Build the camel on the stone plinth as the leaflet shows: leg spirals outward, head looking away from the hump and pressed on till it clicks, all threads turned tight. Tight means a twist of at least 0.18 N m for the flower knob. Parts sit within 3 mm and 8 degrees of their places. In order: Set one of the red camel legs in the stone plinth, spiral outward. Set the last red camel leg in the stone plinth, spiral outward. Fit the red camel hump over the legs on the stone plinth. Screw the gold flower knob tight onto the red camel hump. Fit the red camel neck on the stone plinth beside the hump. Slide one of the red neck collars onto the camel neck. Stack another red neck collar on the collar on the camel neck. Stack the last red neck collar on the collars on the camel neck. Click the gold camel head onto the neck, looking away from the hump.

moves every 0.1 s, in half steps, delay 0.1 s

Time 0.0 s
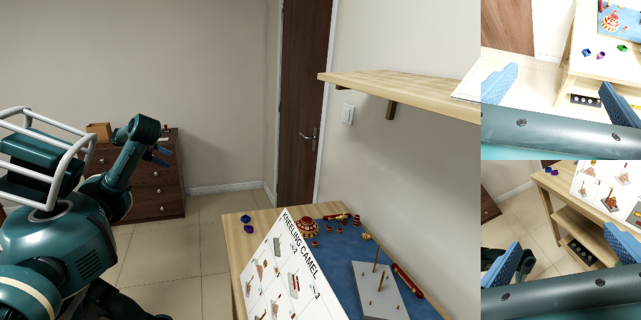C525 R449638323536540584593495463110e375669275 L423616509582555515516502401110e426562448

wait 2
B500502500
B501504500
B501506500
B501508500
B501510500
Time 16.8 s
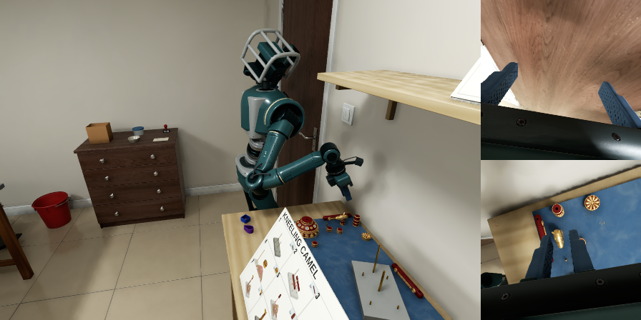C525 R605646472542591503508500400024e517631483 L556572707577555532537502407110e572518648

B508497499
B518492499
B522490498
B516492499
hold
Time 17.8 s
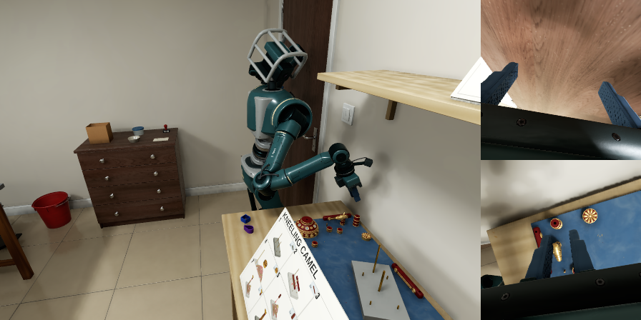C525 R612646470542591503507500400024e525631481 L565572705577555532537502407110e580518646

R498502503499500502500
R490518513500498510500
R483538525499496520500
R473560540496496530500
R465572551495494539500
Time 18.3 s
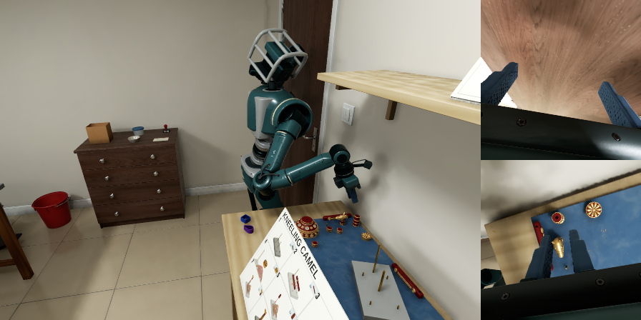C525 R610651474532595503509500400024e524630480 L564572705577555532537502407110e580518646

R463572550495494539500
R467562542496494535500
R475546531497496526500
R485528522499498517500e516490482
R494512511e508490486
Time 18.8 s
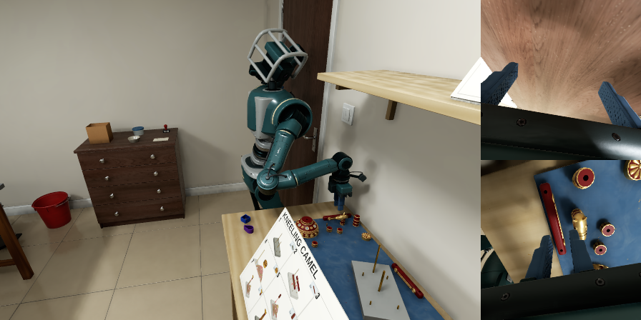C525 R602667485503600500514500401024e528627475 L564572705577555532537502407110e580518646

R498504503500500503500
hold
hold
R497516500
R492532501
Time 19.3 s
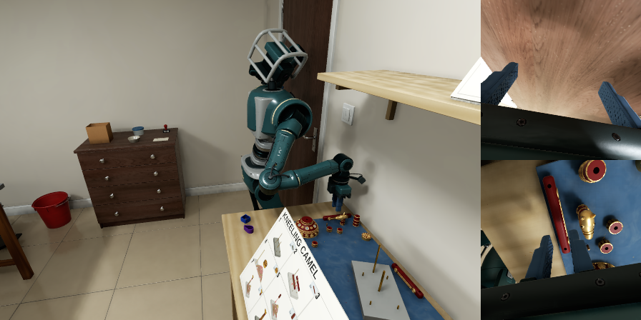C525 R601669486500600500514500401024e527626474 L564572705577555532537502407110e580518646

R492538501
R494534501
R496528502
R497522500
R498520499
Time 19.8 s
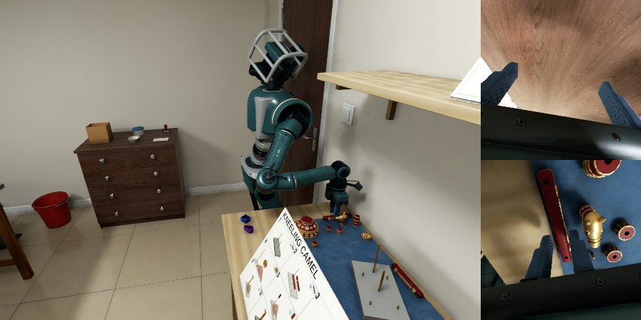C525 R599678486500600500514500401024e525627477 L564572705577555532537502407110e580518646

R500518500500500500476
R500512500
hold
R500502500
R500498500
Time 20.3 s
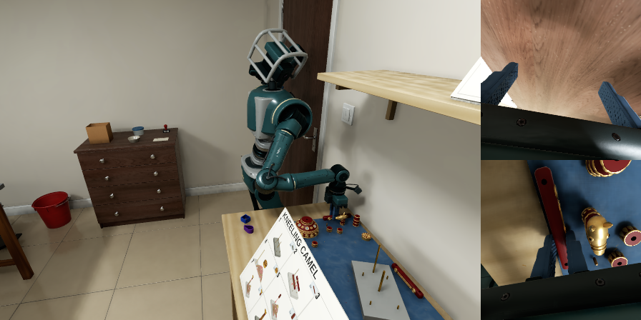C525 R599681486500600500514500401015e525627477 L564572705577555532537502407110e580518646

R500478500500502500500
R500454497500506500500
R499428489500518500500
R498408480500532500500e510488485
R499394476502542501500e515460461
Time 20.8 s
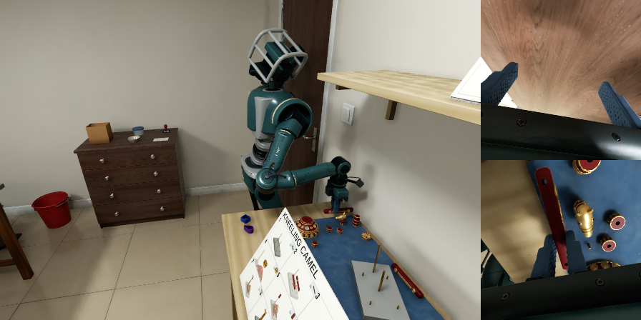C525 R599666484501600500500500400015e526626475 L564572705577555532537502407110e580518646

R496388469502548501500e520440449
R499392453499554502500e518448455
R498404435499558502500e510452465
R498428412502560501500e506464477
R496452392502558501500e506480487
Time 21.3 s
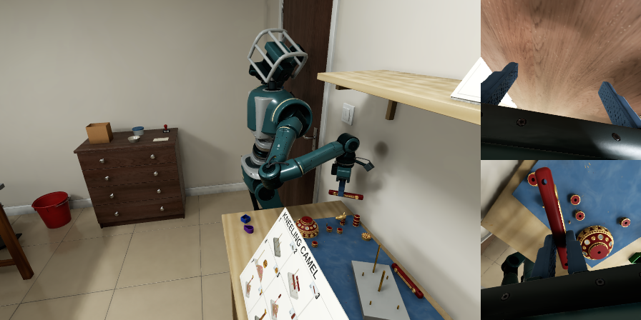C525 R598640469500600500452500413015e529613465 L564572705577555532537502407110e580518646

R496476379500554500500
R497492375498552499500
R497502375497552500500
R497506375499552502500
R497518375500552500500
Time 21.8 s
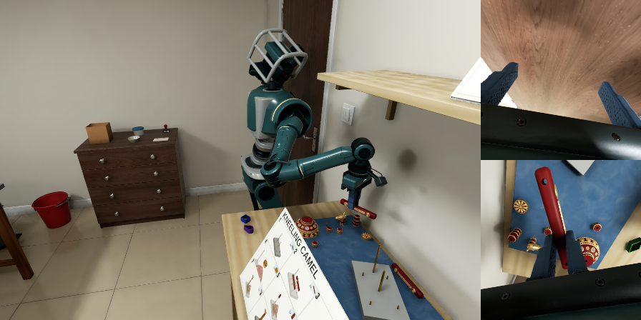C525 R597637436500600501416500446015e533610462 L564572705577555532537502407110e580518646

R496536379498554499500
R497556391497554500500
R498574399497554500500
R498588412497552500500
R497592426497548500500
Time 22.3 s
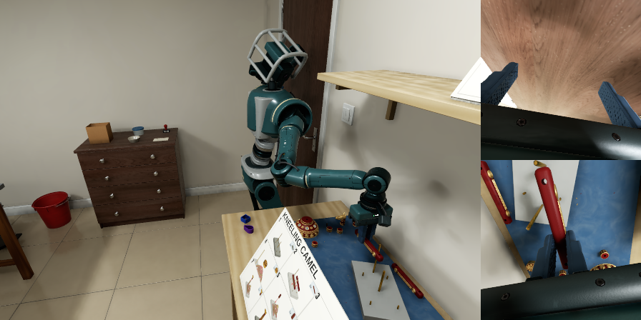C525 R596653408500600501400500493015e542609459 L564572705577555532537502407110e580518646

R499582440497542500500
R499566453497532500500
R499546466497522500500
R499530479498514499500
R499514489
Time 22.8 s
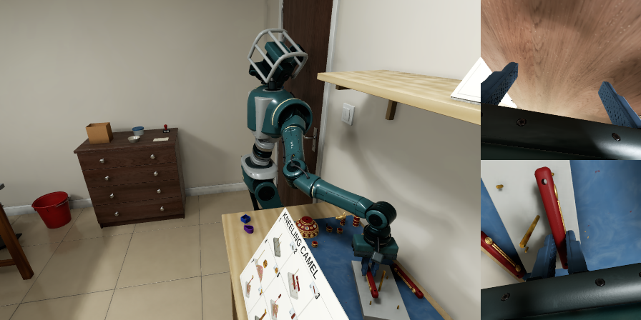C525 R595668397500600500402500519015e550610458 L564572705577555532537502407110e580518646

R498504496500502500500
R500500500
hold
hold
R499504502
R496508502499500502500
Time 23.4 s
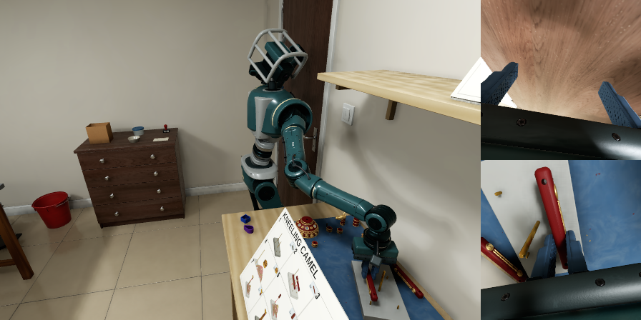C525 R595669397500600500402500520015e551610458 L564572705577555532537502407110e580518646

R494510501
R496508499
R497510500
R499510502
R500510500
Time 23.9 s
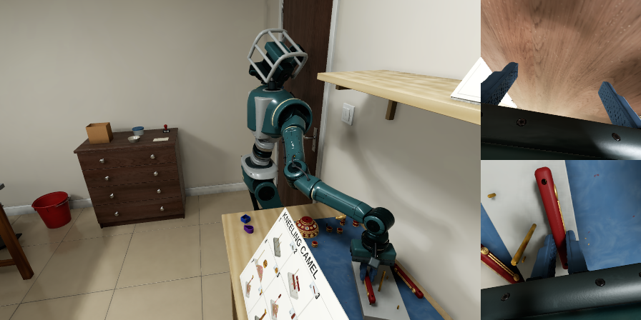C525 R594672397500600500402500520015e550611458 L564572705577555532537502407110e580518646

R500510500
R500510500
R500510500
R500510500
R500510500
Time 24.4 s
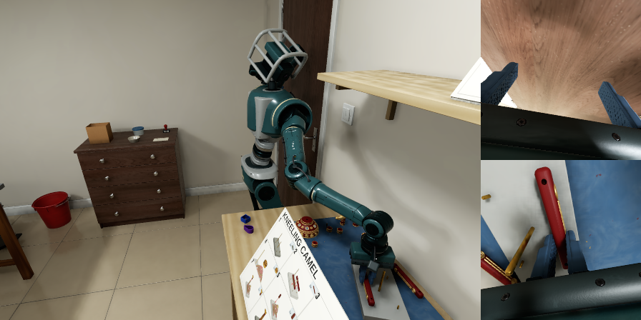C525 R594675397500600500402500520015e551611458 L564572705577555532537502407110e580518646

R500510500
R500508500
R500508500
hold
R500502500
hold
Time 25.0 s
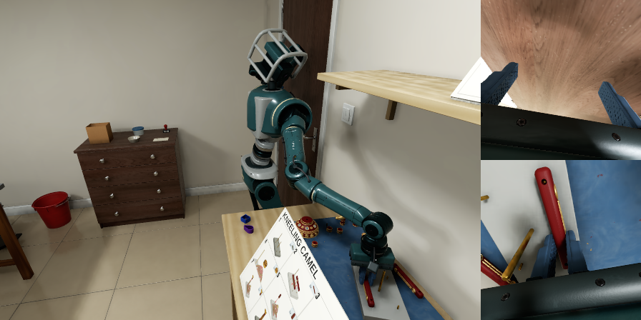C525 R594676397499600499402500520015e551612458 L564572706577555532537502407110e580518646

hold
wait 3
R500502500501500498510
hold
hold
hold
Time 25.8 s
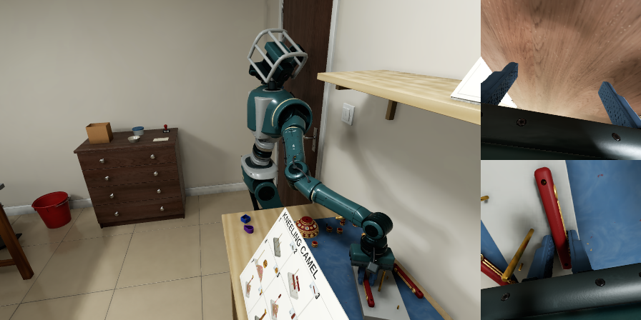C525 R594676397500600499402500521025e551612458 L564572705577555532537502407110e580518646

R499490502
R500470500
R507450501500496500500
R522434502500492497500
R542426502501488496505
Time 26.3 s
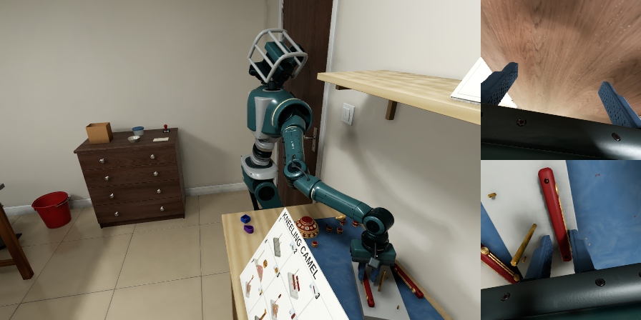C525 R595668397501600500402501519025e550609457 L564572705577555532537502407110e580518646

R562428503501484493500
R579442504500478490500
R593466508500474490500
R598488509500472490500
R589502507500476490500
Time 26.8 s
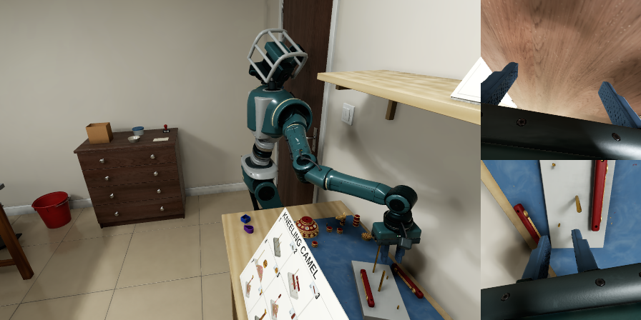C525 R615654399508600501400508500030e563600454 L564572705577555532537502407110e580518646

R572508503500482490500
R550510501499486492500
R528508500499492494500
R513504500
hold
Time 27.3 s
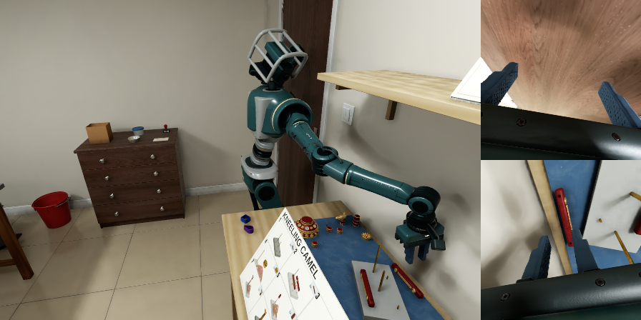C525 R630656399514599503402514486030e573595454 L564572705577555532537502407110e580518646

hold
hold
R498510499e502514501 L500510500e500508500
R500526500e502530501 L500526500e500526500
R500542500e502542501 L500540500e500540500
R500546500e502544501 L500546500e502544501
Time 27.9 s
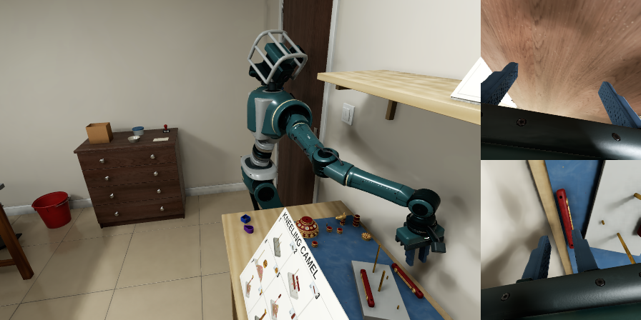C525 R630660399514599503402515486030e573601455 L564576705577555532537502407110e580523646

R500544500e502544501 L500546500e500542503
R500536500e500540500 L500536500e500540497
R500522500e498526499 L500520500e499528494
hold
hold
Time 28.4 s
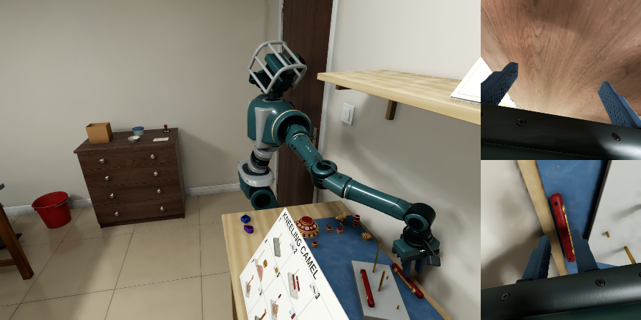C525 R630669399514599503402515486030e573609455 L564585705577555532537502407110e580531646

hold
hold
R500504500
R500518500499498502500
R502534501499498504500
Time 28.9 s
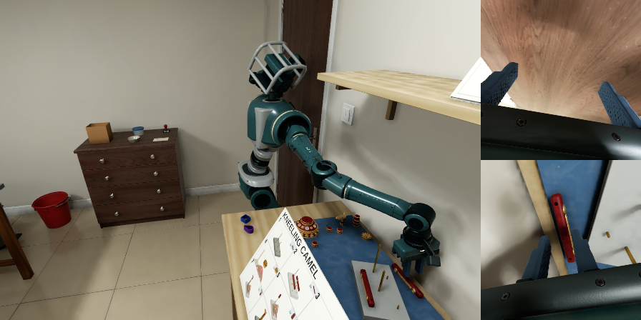C525 R630669399514599502402515486030e574610455 L564585705577555532537502407110e580531646

R503546502
R504548501
R502540501499500502500
R503528502499500502470
R503514500
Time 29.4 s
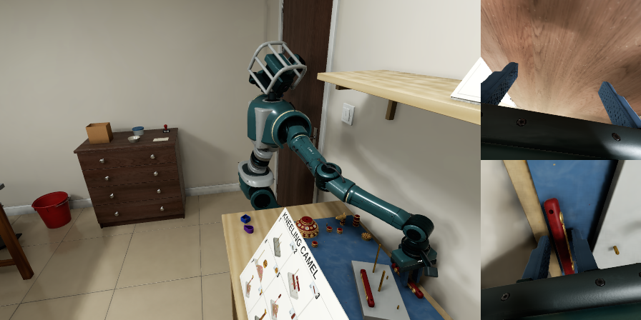C525 R631680400512599502402512485030e578613457 L564585705577555532537502407110e580531646

hold
hold
hold
hold
R500498500
R498478499
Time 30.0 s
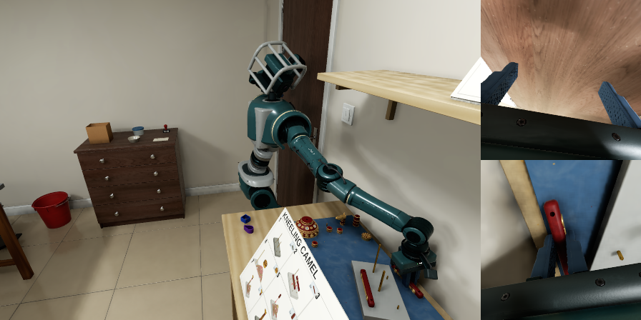C525 R631681400512599502402512485015e579614457 L564585705577555532537502407110e580531646

R497452500500498500500
R489428501500496503500e470472486
R482414504501494506500e472474488
R474400500499486507500
R468390498497474508500
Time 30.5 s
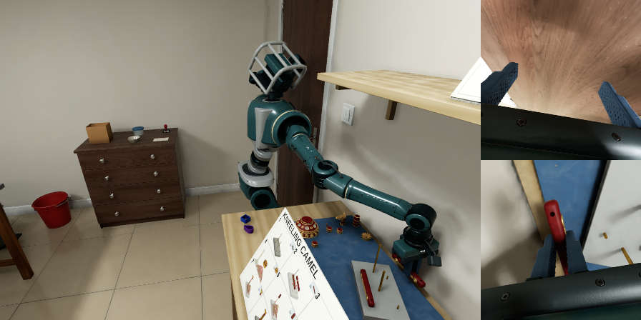C525 R628665400509600502402509481015e572607454 L564585705577555532537502407110e580531646

R460400496495452509500
R455420492494428511500
R462448490494414511500
R472474490495410506500
R480492489498408503500
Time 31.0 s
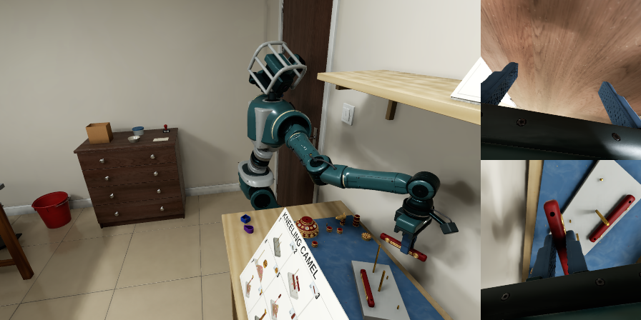C525 R618643398500600500429500430015e569603453 L564585705577555532537502407110e580531646

R485502490497410500500
R489508491498410499500
R489514491500410500500
R492518491498408499500
R492524491498408499500
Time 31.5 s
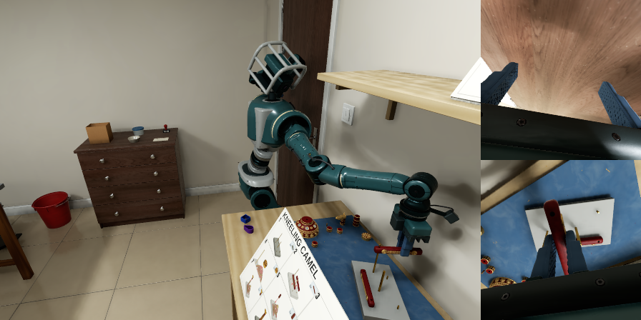C525 R614645395500600500506500400015e568604453 L564585705577555532537502407110e580531646

R491530493498410499500
R493532492498410499500
R493540492497410500500
R493548492497412500500
R493560492500424500500
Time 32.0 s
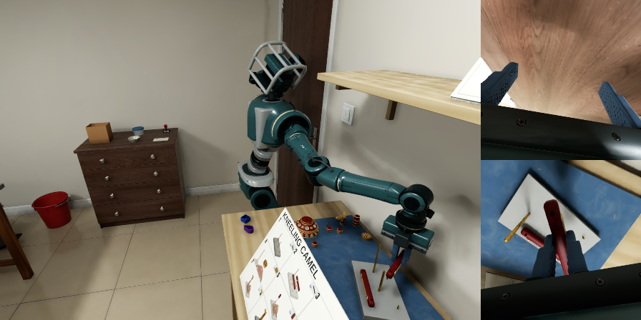C525 R612654393500600500579500439015e567605453 L564585705577555532537502407110e580531646

R497570495500440500500
R498562496498456499500
R497546498498472499500
R498524499501484498500
hold
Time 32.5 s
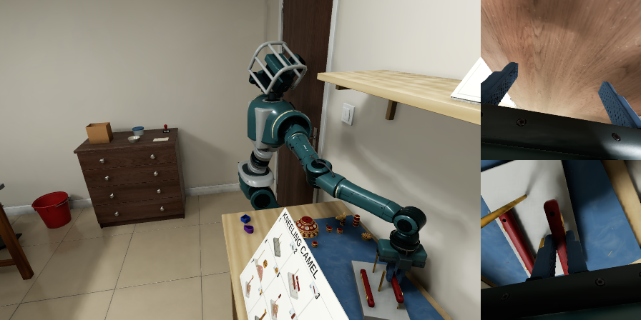C525 R611669392500600500598500479015e569607453 L564585705577555532537502407110e580531646

hold
hold
R500500500
R500504500
R503508500
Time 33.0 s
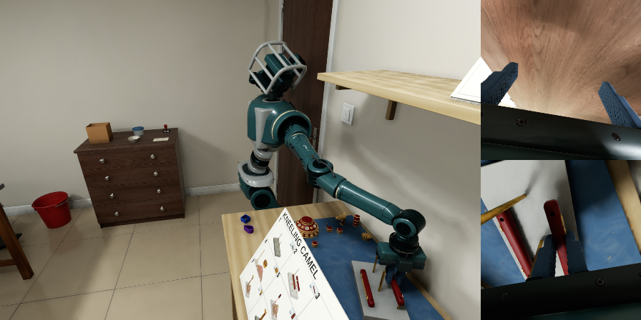C525 R611670392500600501598500480015e569607454 L564585705577555532537502407110e580531646

R503510500
R502510501
R499510502
R500510500
R501510498
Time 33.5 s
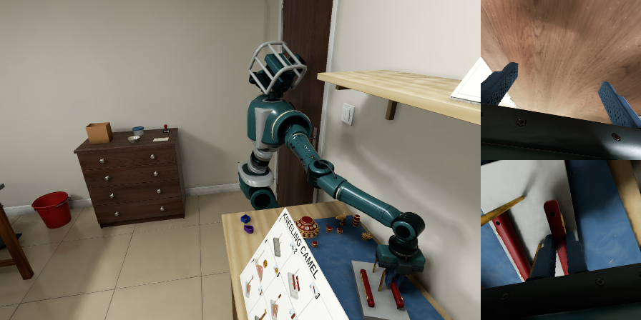C525 R611673392500600501598500480015e570608454 L564585705577555532537502407110e580531646

R501510498
R500512500
R500512500
R500510500
R500510500
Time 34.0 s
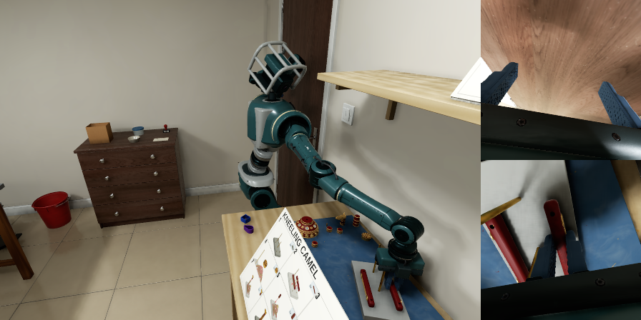C525 R612676392500600501598500480015e571609454 L564585705577555532537502407110e580531646

R500508500
hold
R500504500500500500500
hold
hold
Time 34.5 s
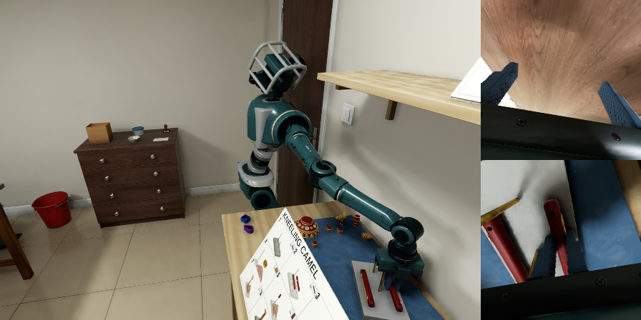C525 R612676392500600499598500480015e571609454 L564585705577555532537502407110e580531646

R500500500500500500500
hold
hold
hold
hold
R500502500500500500510
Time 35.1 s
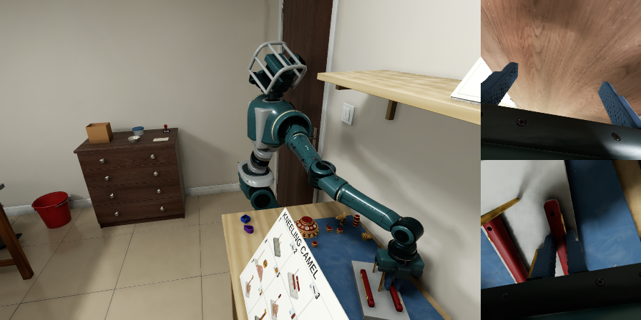C525 R612676392500600499598500480015e571609454 L564585705577555532537502407110e580531646

hold
hold
hold
R500488500
R499468502
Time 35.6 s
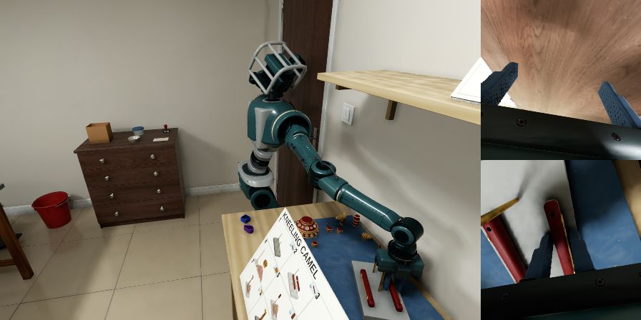C525 R612676392500600500598500480025e571609454 L564585705577555532537502407110e580531646

R499448504501500498500
R498432509503502500500
R498418516504508501500
R496402525506516499500
R490404538507522498500
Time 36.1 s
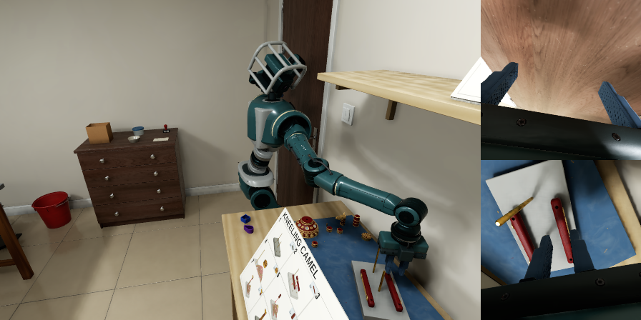C525 R611656395501600502596500473025e564606453 L564585705577555532537502407110e580531646

R482418552508524496500
R471442569510528497535
R459468587511532496500
R453488601512536494500e417558524
R450500608512538494500e408546529
